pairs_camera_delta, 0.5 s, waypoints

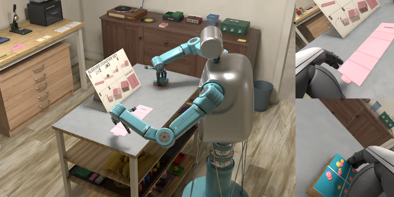R 96 -127 2726, 0 86 50, 41 -46 79, 83, tips 15 -1 124, 21 96 125, 4 97 125. L -140 161 2103, 31 73 61, 57 37 -73, 96, tips 15 18 120, 21 -112 121, 4 -112 122. Base. Camera 1297, -1 -86 -51

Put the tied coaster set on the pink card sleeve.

R: position x=-14 y=-13 z=-50 rotation rx=+0.2 ry=-11.6 rz=-6.8 grip=-15 thumb thumb_x=+1 thumb_y=+22 thumb_z=+0 index index_x=+0 index_y=-15 index_z=+1 middle middle_x=+0 middle_y=-8 middle_z=+0 | L: position x=+0 y=+0 z=+0 thumb thumb_x=+0 thumb_y=+0 thumb_z=+0 index index_x=+0 index_y=-1 index_z=+0 middle middle_x=+0 middle_y=+0 middle_z=+0 | base forward=+0 left=+0 turn_left=+0.0
